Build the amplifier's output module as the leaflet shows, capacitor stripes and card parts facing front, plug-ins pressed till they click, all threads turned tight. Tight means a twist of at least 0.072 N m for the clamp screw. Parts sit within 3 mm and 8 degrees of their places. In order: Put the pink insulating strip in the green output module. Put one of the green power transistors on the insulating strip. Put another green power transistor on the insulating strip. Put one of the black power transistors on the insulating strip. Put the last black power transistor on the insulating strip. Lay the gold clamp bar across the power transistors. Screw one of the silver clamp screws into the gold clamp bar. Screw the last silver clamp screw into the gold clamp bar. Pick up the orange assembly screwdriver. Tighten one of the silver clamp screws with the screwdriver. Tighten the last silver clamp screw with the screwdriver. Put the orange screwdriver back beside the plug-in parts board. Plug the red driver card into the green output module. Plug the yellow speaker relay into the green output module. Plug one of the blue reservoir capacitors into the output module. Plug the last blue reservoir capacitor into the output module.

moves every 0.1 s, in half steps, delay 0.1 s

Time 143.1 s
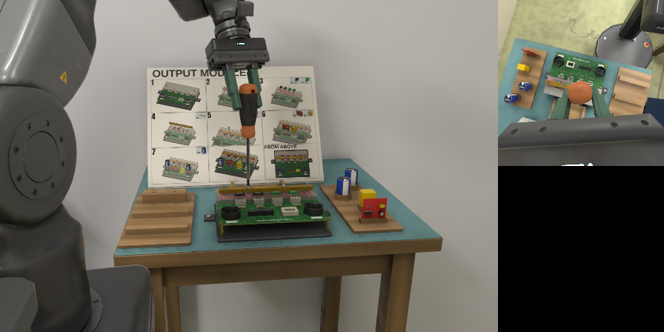C518 R501540452517589458407500463033e458443404

R500508496502540499500
R501508497502538499500
R499508498502524499500
hold
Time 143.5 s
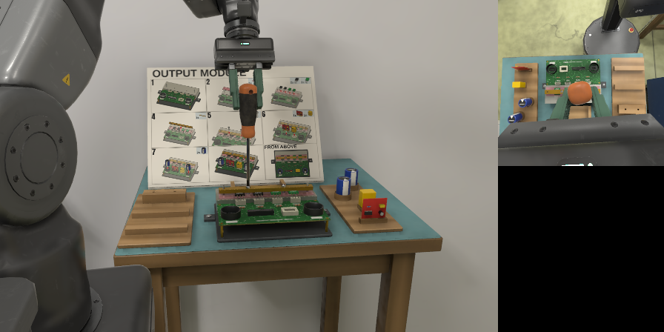C518 R501540452505589456401500487033e460444406

hold
R498508496502504499500
hold
hold
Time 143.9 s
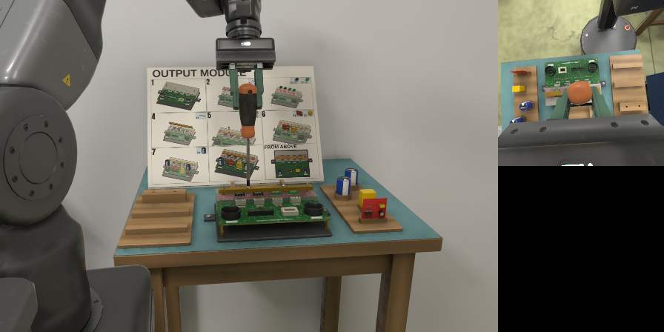C518 R501540452505589455401500489033e460444406

R501498497502498499500
R501486497502492499500
R501472497
R507460497504498500500
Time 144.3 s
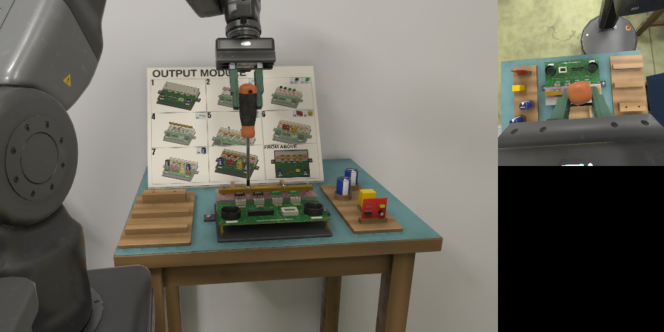C518 R501538452507590456401500485033e460443404

R537468489517500503500
R569478483531500505500
R590494475545502506500
R598508474551502505500
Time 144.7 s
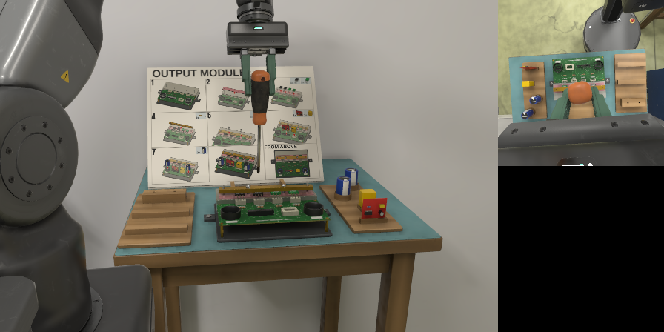C518 R511533450504596471401500486033e465438394

R601520475552502507500
R602528476554500506500
R600536477554502506500
R597538481554502506500
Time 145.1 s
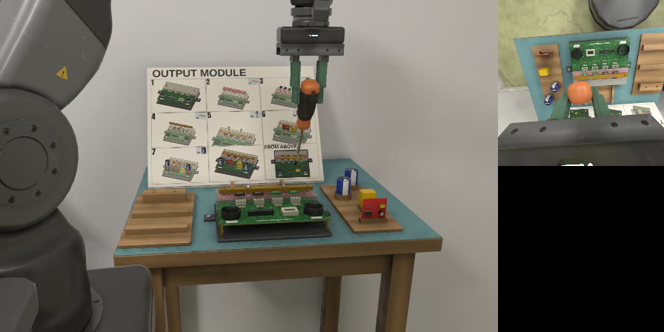C518 R536539445498599515401500487033e475435384

R594546489552502507500
R594550493551502505500
R590558498551502505500
R585564502551502505500
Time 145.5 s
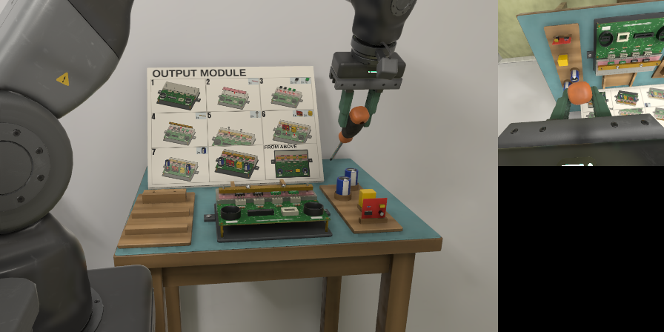C518 R554548443495589546401500488033e493442380

R578572505546502505500
R570578509544500504500
R561584513541500503500
R552586513539502504500
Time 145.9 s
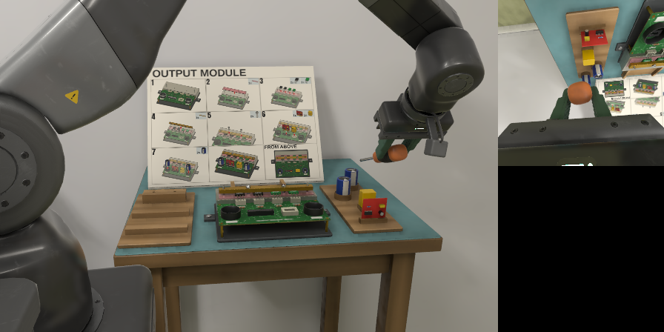C518 R571564445492569572401500489032e515459379

R539582513533502504500
R527576510526500503500
R513566509516500501500
R506554504509500500500
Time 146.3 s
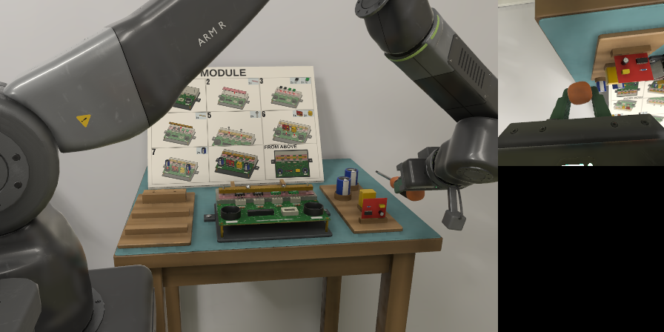C518 R579581447492552585400500490032e530478379

R499538503
R498524501
R498510501
hold
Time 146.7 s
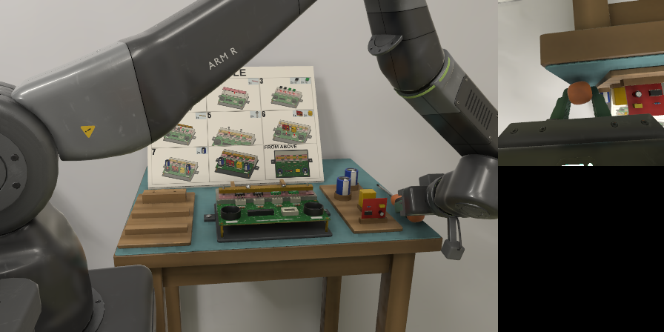C518 R580589448492550586400500490032e532483379

hold
R497500499500500500510
R497500499500500500506
hold
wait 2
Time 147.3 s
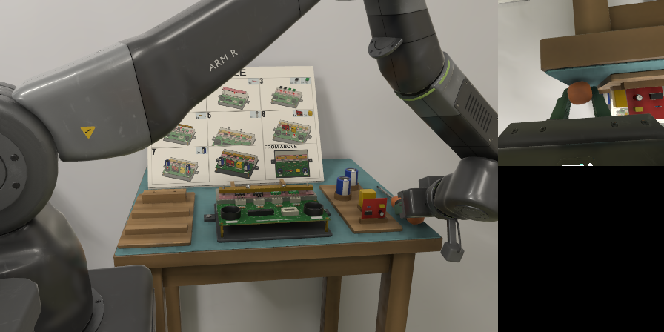C518 R580589447492550586400500490042e532483380

R498498501
R498494501
R498478501
R497456499500498500500
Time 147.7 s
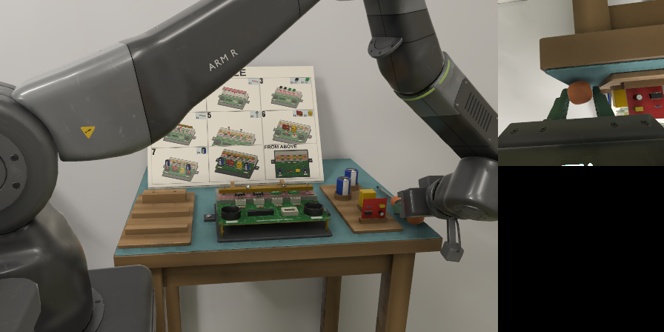C518 R580588448492550586400500490038e532481379

R495432498495492498500
R489420496488480497500
R474440492472456493500
R464472484458434487500
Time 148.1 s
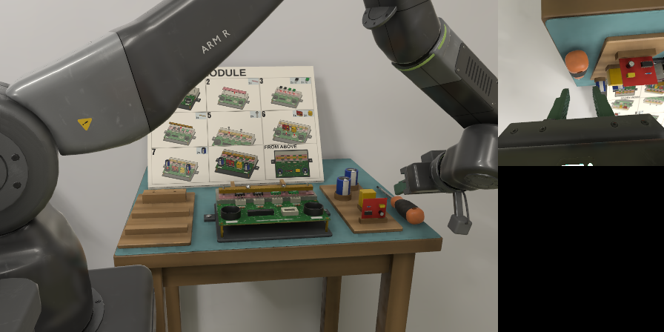C518 R578574447483555582402501479038e526472380

R460492481452424478500
R458498478453422471500
R460502477460422466500
R463502478466422461500
